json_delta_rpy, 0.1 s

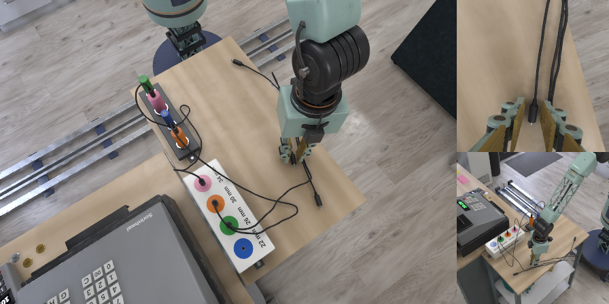R 919 -80 28, 12 -6 -99, 46 89 0, 27. Camera 1031 -327 705, -30 14 -94, 54 84 -4

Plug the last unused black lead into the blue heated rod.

{"arm": {"position": {"x": 0.0, "y": 0.1, "z": 0.0}, "grip": 0.00}}
